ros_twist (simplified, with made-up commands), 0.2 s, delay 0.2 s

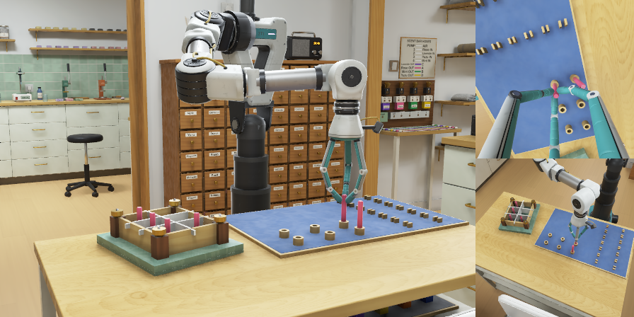R 593 -173 846, 0 0 -100, 55 -84 0, 6, tips 0 -7 199, 10 6 200, -9 5 199. Base. Camera 1464 -1134 1145, -80 58 -16, 59 81 0

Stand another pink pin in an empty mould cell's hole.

twist: {linear: {x: -0.003, y: 0.000, z: 0.110}, angular: {x: 0.00, y: 0.00, z: 0.00}}
gripper: {position: 0.000}
thumb: {thumb_x: 0.000, thumb_y: 0.000, thumb_z: 0.000}
index: {index_x: 0.000, index_y: 0.000, index_z: 0.000}
middle: {middle_x: 0.000, middle_y: 0.000, middle_z: 0.000}
cmd_vel: {linear: {x: 0.000, y: 0.000}, angular: {z: 0.00}}
